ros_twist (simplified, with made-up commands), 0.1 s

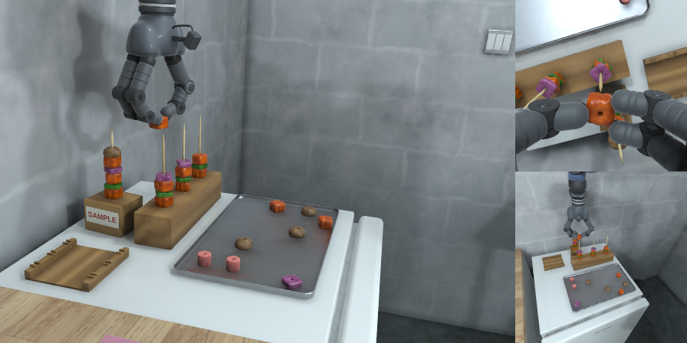R 880 -147 220, 0 0 -100, 48 88 0, 18, tips 0 -22 159, 15 18 160, -15 18 160. Base. Camera 625 708 419, 8 -95 -31, -99 -11 6

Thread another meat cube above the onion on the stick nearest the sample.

twist: {linear: {x: -0.017, y: 0.014, z: -0.003}, angular: {x: 0.00, y: 0.00, z: 0.00}}
gripper: {position: 0.003}
thumb: {thumb_x: 0.000, thumb_y: 0.000, thumb_z: 0.000}
index: {index_x: 0.000, index_y: 0.000, index_z: 0.000}
middle: {middle_x: 0.000, middle_y: 0.000, middle_z: 0.000}
cmd_vel: {linear: {x: 0.000, y: 0.000}, angular: {z: 0.00}}
